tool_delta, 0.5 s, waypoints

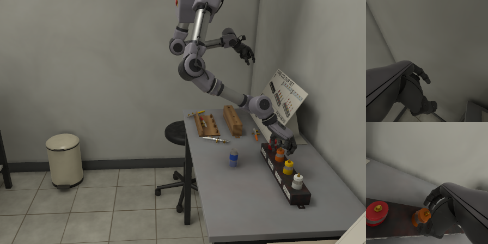R 426 732 1324, 0 100 0, 94 -1 -35, 44, tips 15 17 124, 23 76 126, 5 76 125, -11 40 66, -27 38 59. L 421 573 2144, 39 88 -27, -57 0 -82, 28, tips 15 -17 125, 23 -76 126, 5 -43 74, -11 -40 66, -27 -38 59. Base. Camera 826, 1 42 91, 100 -1 0

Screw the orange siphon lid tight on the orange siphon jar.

R500500500500500500488t500505500i499492500m500493500r500500500l500500500 L500500500500500500499t500500500i500500500m500500499r500500500l500500500 B500500500
